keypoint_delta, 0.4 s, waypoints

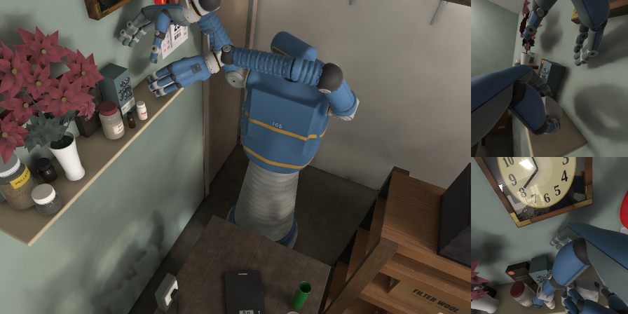R -318 682 1147, -51 66 -55, -73 0 68, 154, tips 26 -17 196, 37 167 199, 7 168 200, -22 168 194. L -273 874 1225, -75 60 26, 49 25 84, 77, tips 27 -21 198, 37 -120 199, 7 -127 200, -23 -120 194. Camera 2590, 4 74 67, 100 -6 0

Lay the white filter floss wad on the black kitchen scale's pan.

R500500499499501501499500501 L507498495494496489507503514t499491499i500502499m501505499r500503500
